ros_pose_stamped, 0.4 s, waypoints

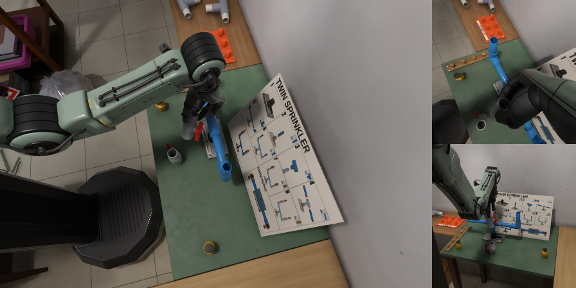R 603 56 218, -54 -17 -82, 72 41 -56, 27, tips 20 33 148, 31 79 149, 8 80 150, -13 51 67. Base. Camera 595 -270 821, 8 34 -94, 96 -28 -2
pose: {position: {x: 0.6033, y: 0.0563, z: 0.2175}, orientation: {x: -0.493, y: -0.817, z: 0.225, w: 0.197}}
gripper: {position: 0.0269}
thumb: {thumb_x: 0.0196, thumb_y: 0.0334, thumb_z: 0.1484}
index: {index_x: 0.0308, index_y: 0.0790, index_z: 0.1494}
middle: {middle_x: 0.0076, middle_y: 0.0797, middle_z: 0.1498}
ring: {ring_x: -0.0135, ring_y: 0.0514, ring_z: 0.0669}
base: {forward: 0.0000, left: 0.0000, turn_left: 0.000}

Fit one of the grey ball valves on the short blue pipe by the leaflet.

pose: {position: {x: 0.6292, y: 0.0234, z: 0.2592}, orientation: {x: -0.675, y: -0.684, z: 0.212, w: 0.178}}
gripper: {position: 0.0123}
thumb: {thumb_x: 0.0207, thumb_y: 0.0481, thumb_z: 0.1445}
index: {index_x: 0.0298, index_y: 0.0722, index_z: 0.1475}
middle: {middle_x: 0.0074, middle_y: 0.0710, middle_z: 0.1468}
ring: {ring_x: -0.0135, ring_y: 0.0514, ring_z: 0.0668}
